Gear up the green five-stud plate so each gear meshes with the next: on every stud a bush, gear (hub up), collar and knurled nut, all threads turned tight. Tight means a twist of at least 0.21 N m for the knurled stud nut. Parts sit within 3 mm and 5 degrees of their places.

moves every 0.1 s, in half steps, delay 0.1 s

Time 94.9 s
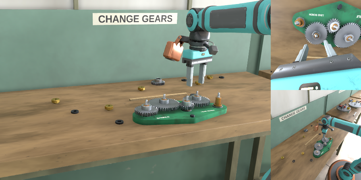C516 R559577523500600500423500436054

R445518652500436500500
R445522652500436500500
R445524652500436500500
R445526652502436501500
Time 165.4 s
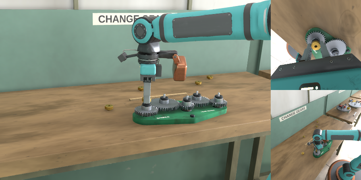C516 R514584489500600500511500599029

R501498498500538500511
R501498498500502500500
R503498499500464500500
R503498499500422500500
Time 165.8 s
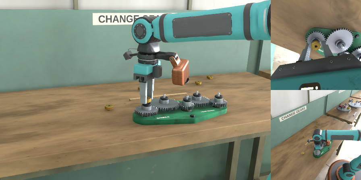C516 R514584489500600500543500591040

R503498499500388500500
R500498500500366500500
R500498500500358500500
R500498500500356500500
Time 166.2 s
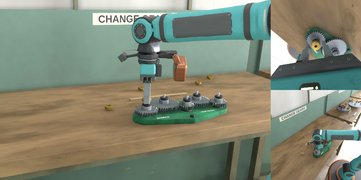C516 R514584489500600500485500599040

R501498498500354500500
R501498498499354502500
R501498498499354502500
R503498499499354502500
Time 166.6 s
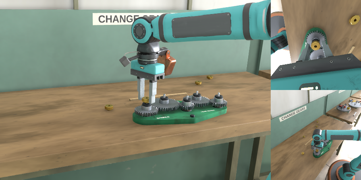C516 R514584489501600500424501565040

R503498499502354501500
R503498499502354501500
R501498498502354501500
R501498498500354500500
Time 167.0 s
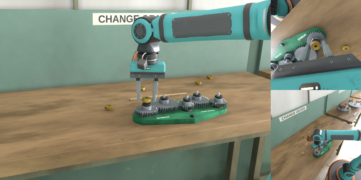C516 R514584489501600500402501481040

R501498498500354500500
R503498499499354502500
R503498499499354502500
R503498499500354500500
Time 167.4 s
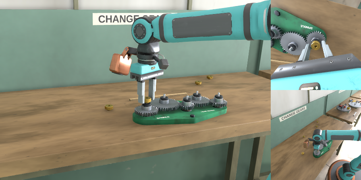C516 R514584489500600500446500416040

R501498498500354500500
R501498498500354500500
R501498498498354499500
R501498498498354499500
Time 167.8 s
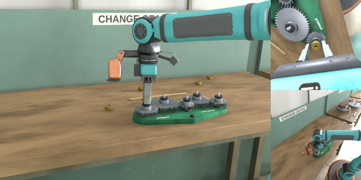C516 R514584489500600501513501401040

R501498498500356500500
R501498498500356500500
R503498499500354500500
R503498499500354500500
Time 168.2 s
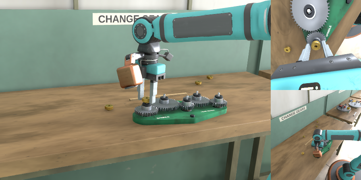C516 R514584489500600500580500441040

R502498501500354500500
R501498498500354500500
R501498498501356498500
R501498498501390498500
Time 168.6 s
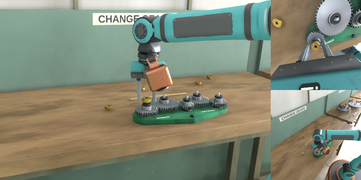C516 R514584489499600500596501527040

R501498498500434500500
hold
hold
hold
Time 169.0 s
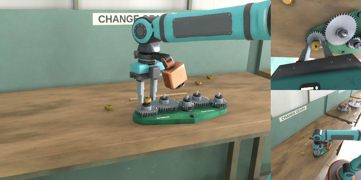C516 R514584489500600500579501561040

hold
R503498499500512500460
R503498499500528500500
R501498498500564500500
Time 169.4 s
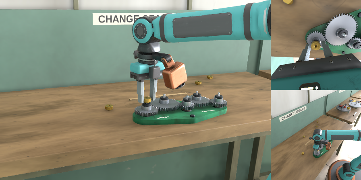C516 R514584489500600499582501557040

R500498500500600500500
R500498500500626500500
R500498500500638500500
R500498500500644500500
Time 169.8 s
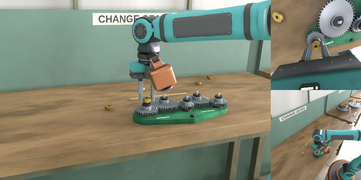C516 R514584489500600500600500500029

R500498500500646500500
R502498501500646500500
R503498499500646500500
R503498499500646500500
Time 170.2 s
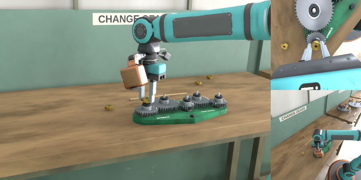C516 R514584489500600500570500428029

R503498499500646500500
R503498499500646500500
R503498499500646500500
R503498499500646500500
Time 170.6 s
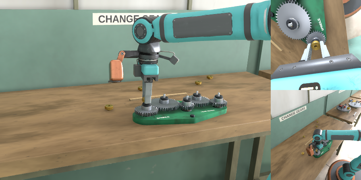C516 R514584489500600500506500400029

R503498499500646500500
R503498499500646500500
R503498499500646500500
R503498499500646500500
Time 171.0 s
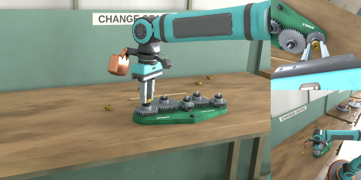C516 R514584489500600500425500433029

R503498499500646500500
R503498499500646500500
R501498498500646500500
R501498498500646500500
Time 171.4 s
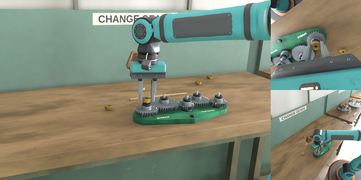C516 R514584489500600500400500508029

R501498498500646500500
R503498499500646500500
R503498499500646500500
R503498499500646500500
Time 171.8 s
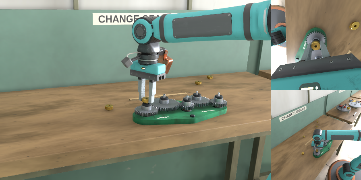C516 R514584489500600500429500570029

R501498498500646500500
R501498498500646500500
R501498498500646500500
R501498498500626500500
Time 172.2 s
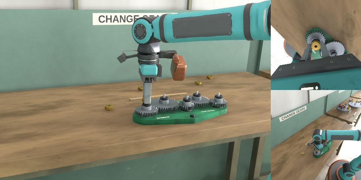C516 R514584489500600500512500599029

R501498498500584500500
R500498500500538500511
R502498501500502500500
R503498499500464500500
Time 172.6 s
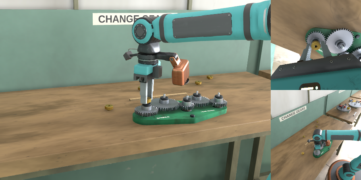C516 R514584489500600500545500590040

R503498499500422500500
R501498498500388500500
R501498498500368500500
R501498498500358500500
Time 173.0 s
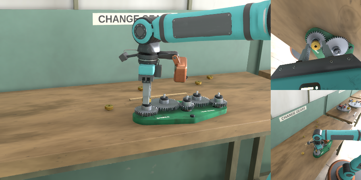C516 R514584489500600500504500600040

R501498498500356500500
R501498498502354501500
R501498498502354501500
R503498499500354500500
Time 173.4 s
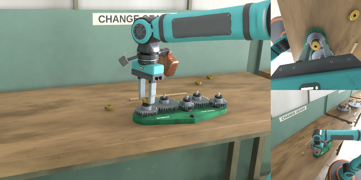C516 R514584489501600500432501573040

R503498499500354500500
R503498499500354500500
R501498498499354502500
R501498498499354502500
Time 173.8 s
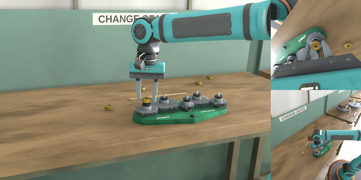C516 R514584489501600500400501491040

R501498498499354502500
R503498499500354500500
R503498499500354500500
R501498498500354500500
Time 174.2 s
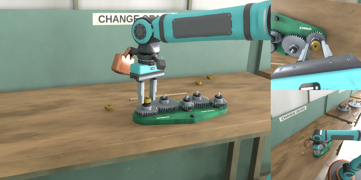C516 R514584489500600500437500422040

R501498498499354502500
R501498498499354502500
R503498499500354500500
R502498501500354500500
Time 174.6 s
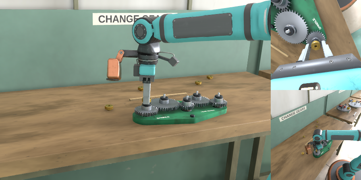C516 R514584489500600500503500400040

R500498500500354500500
R501498498500354500500
R501498498500354500500
R501498498500354500500
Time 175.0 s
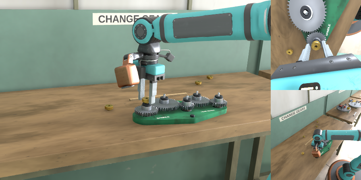C516 R514584489500600500574501433040

R501498498500354500500
R501498498501354498500
R503498499501354498500
R503498499501358498500
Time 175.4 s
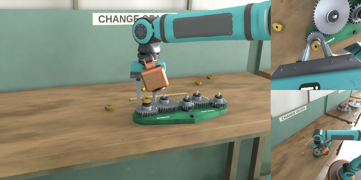C516 R514584489500600500599500517040

R503498499500390500500
R501498498500434500500
hold
hold
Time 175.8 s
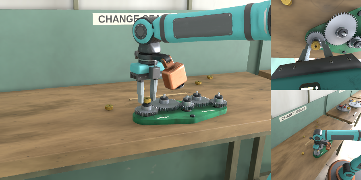C516 R514584489500600500580500560040

hold
hold
R501498498500512500460
R501498498500528500500
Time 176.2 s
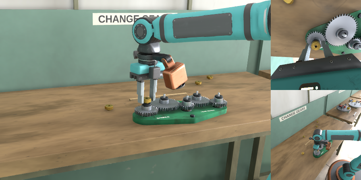C516 R514584489500600500580500560030

R501498498500564500500
R501498498500600500500
R503498499500628500500
R503498499500640500500
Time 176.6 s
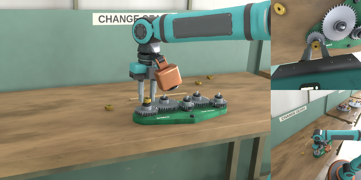C516 R514584489500600500598500519029

R501498498500644500500
R501498498500644500500
R501498498500646500500
R501498498500646500500
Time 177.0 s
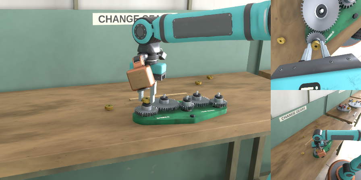C516 R514584489500600500588500452029

R501498498500646500500
R501498498500646500500
R501498498500646500500
R500498500500646500500
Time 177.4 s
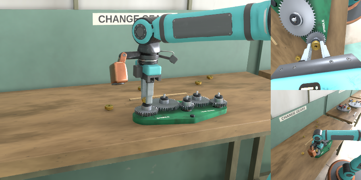C516 R514584489500600500526500403029

R500498500500646500500
R500498500500646500500
R500498500500646500500
R501498498500646500500
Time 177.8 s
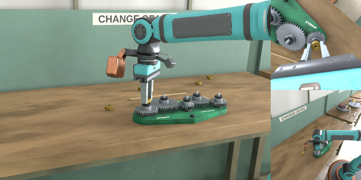C516 R514585489500600500448500414029

R501498498502646501500
R503498499502646501500
R503498499502646501500
R502498501502646501500
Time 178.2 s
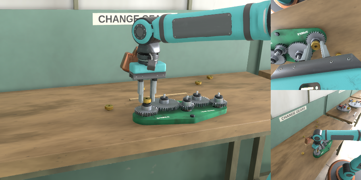C516 R514585489500600500402500478029

R503498499500646500500
R501498498500646500500
R501498498500646500500
R501498498500646500500
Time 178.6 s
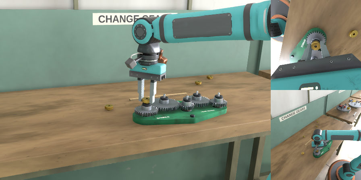C516 R514585489500600500422500563029

R503498499500646500500
R503498499500646500500
R503498499500646500500
R503498499500646500500
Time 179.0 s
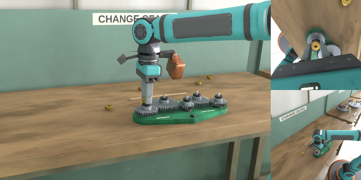C516 R514585489500600500482500598029

R503498499500626500500
R503498499500584500500
R501498498500538500511
R501498498500502500500
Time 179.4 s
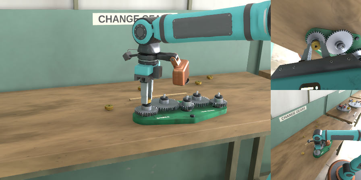C516 R514585489500600500543500590031

R501498498500464500500
R500498500500420500500
R502498501500384500500
R503498499500362500500
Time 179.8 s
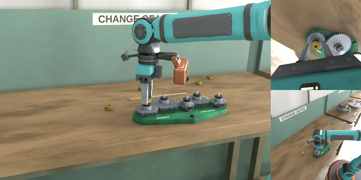C516 R514585489500600500513500599040

R503498499500354500500
R501498498500350500500
R501498498502348501500
R501498498502348501500
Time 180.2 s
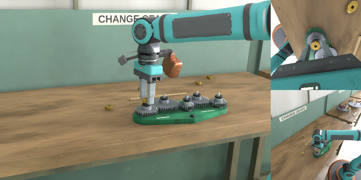C516 R514585489500600499445501584040

R503498499502350501500
R503498499500350500500
R501498498500350500500
R501498498500348500500
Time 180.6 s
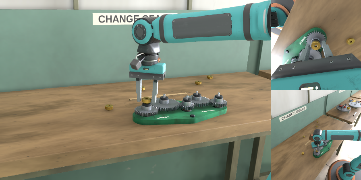C516 R514585489501600500401501516040

R501498498499348502500
R503498499499350502500
R503498499499350502500
R503498499500350500500
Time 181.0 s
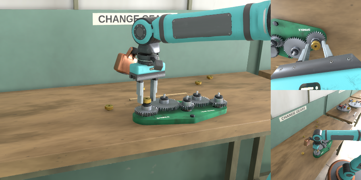C516 R514585489500600500422500437040

R500498500500350500500
R500498500500348500500
R500498500500348500500
R501498498500348500500
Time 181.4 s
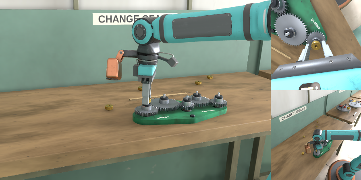C516 R514585489500600500505500400040

R501498498500350500500
R501498498500350500500
R503498499498370499500
R503498499498414499500
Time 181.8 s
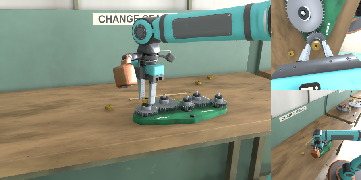C516 R514585489500600501569501428040

hold
R501498498500484500500
hold
hold
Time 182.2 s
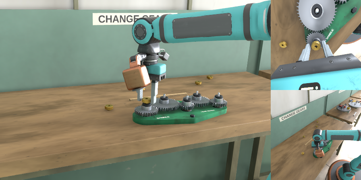C516 R514585489500600500587500450040

hold
R501498498500512500460
R501498498500528500500
R501498498500564500500
R500498500500600500500
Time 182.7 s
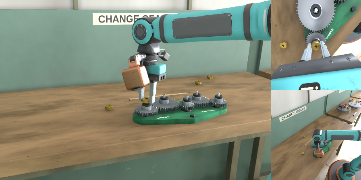C516 R514585489500600500582500443029

R500498500500626500500
R500498500500640500500
R500498500500644500500
R500498500500646500500
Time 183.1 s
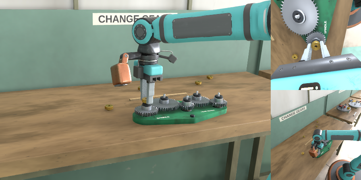C516 R514585489500600500538500408029

R500498500502646501500
R500498500502646501500
R500498500502646501500
R500498500502646501500
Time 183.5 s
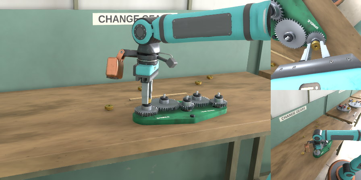C516 R514585489500600500451500413029

R500498500502646501500
R502498501502646501500
R502498501503646499500
R502498501501646498500
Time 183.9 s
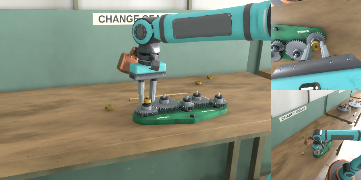C516 R514585489500600499406500465029

R502498501501646498500
R502498501501646498500
R502498501501642498500
R502498501501628498500
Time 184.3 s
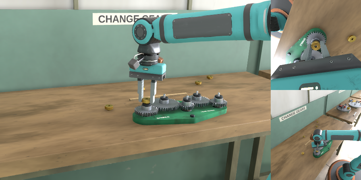C516 R514585489500600500415500552029

R502498501501608498500
R502498501501586498500
R502498501501564498500
R502498501500540500500
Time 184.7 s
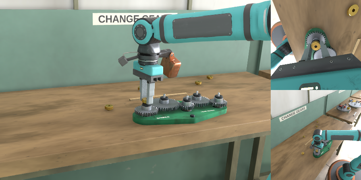C516 R514585489500600500453500589029

hold
hold
hold
hold
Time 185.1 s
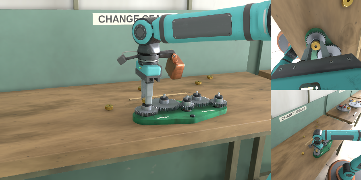C516 R514585489500600500469500595029

R502498501500514500500
R502498501500528500500
R502498501500528500500
hold
